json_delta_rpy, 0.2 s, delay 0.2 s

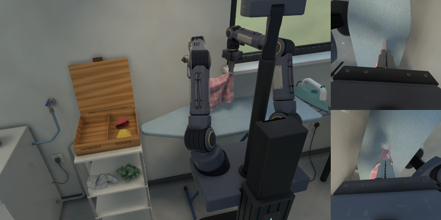R 540 -151 1168, 0 0 -100, -86 -51 0, 2. L 540 44 1138, 0 -7 -100, 100 -1 0, 2. Base. Camera -699 456 1745, 84 -13 -53, -19 -98 -7

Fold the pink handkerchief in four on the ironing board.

{"right": {"grip": 0.00}, "left": {"grip": 0.03}}
